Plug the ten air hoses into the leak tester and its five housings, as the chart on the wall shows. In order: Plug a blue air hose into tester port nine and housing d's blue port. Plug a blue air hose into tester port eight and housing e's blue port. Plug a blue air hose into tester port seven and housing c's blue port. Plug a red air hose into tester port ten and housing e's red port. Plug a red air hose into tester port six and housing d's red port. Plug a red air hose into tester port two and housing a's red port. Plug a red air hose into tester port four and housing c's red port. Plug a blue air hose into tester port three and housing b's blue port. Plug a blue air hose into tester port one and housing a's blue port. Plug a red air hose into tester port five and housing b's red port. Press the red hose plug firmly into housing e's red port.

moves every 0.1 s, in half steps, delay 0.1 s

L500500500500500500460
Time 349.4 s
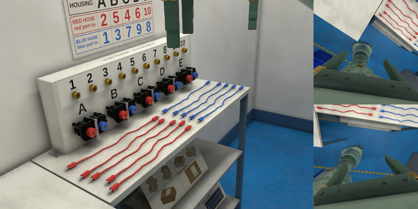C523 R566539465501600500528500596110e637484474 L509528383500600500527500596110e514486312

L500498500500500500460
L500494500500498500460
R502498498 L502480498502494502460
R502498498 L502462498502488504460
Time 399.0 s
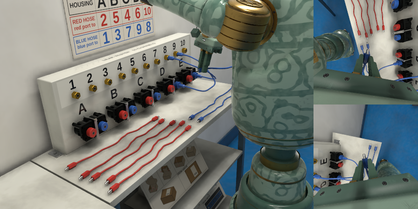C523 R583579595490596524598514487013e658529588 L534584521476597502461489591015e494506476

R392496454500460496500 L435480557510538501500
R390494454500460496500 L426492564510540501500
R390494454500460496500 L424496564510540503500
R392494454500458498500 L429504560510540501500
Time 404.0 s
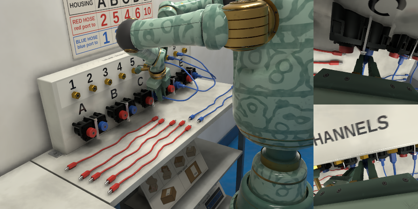C523 R499590569483598513559500580013e576529585 L496622544507593537556466576015e479539461

R502498502 L500500500
R504498498 L504500496
R506498499
hold
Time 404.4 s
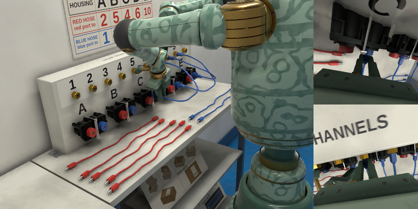C523 R499590569481597514559500581013e577528587 L496622544505592538556466575015e478538461

hold
R502498498500500500500
hold
hold
hold
R502498498
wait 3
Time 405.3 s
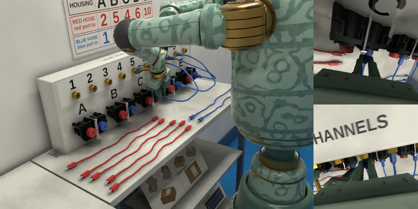C523 R499590569481597514559500581013e577528586 L496622544505592538556466575015e478538461

R502498498500500500514 L504500496500500500512
hold
hold
hold
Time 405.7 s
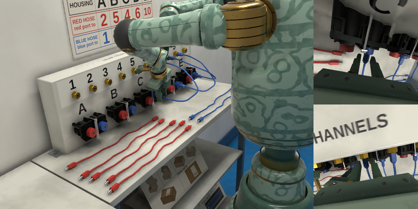C523 R499590569481597514559500581027e577528586 L497623544505592538556466575027e478538461

hold
R502498500 L502498498
R504496498500502500500 L502496498
R506490497 L500490496
R504484496 L499482492
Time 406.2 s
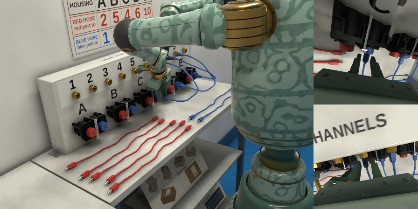C523 R500589569481597514560500580027e577528587 L497622544505592538556466575027e478538460

R507468495500504498500 L498466486500496502500
R509452491498508498500 L494448477500490502500
R513434487498514500500 L494430467498482504500
R518424486500522500500 L491420459497474506500
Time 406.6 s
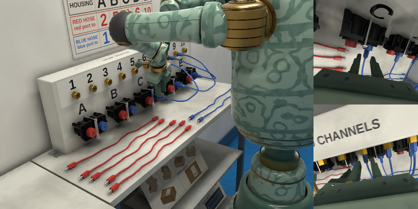C523 R501580568482597514564500577027e578522587 L496612539501592538551467579027e475530456

R518428480500530500500 L484426448497468510500
R518444468500534500500 L471444432495464509500
R517474452500536498500 L461472417493462509500
R515504437498536498500 L450496406493460509500
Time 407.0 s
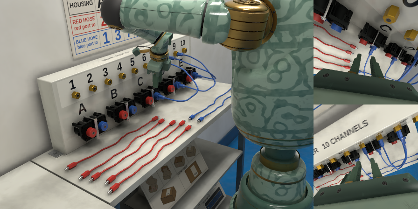C523 R505569561486597518580500559027e577515585 L490600526486593534532472591027e472519446

R514530425498536500500 L447512397493460509500
R517544417498538500500 L446518393493460509500
R518548413500538498500e455534471 L444518391491460509500
R516548413500536498500 L444520391491462509500
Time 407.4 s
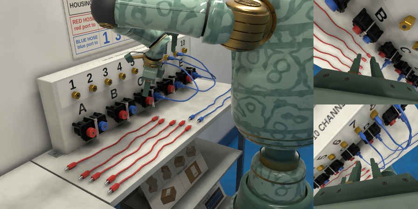C523 R509577545492597521593500536027e569519579 L479603504471593524507477597027e470517433

R516548413498536500500 L444520391489462507500
R518548413498538500500 L444520389489460507500
R518548413498538500500 L446520387489460507500
R516548415500536500500 L446520387489460507500
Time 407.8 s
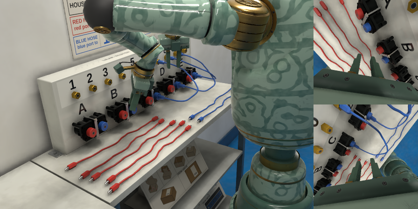C523 R512587527498598522600500509027e559527571 L468607482462592509481483597027e469518418

R515552417500536500500 L446520387487460507500e506516432
R513554423498536500500 L446520389487462505500e509522435
R508562443498536502500e478564459 L448520390487462505500e512530429
R502570464500536502500e487564468 L450520390487462505500e516530431
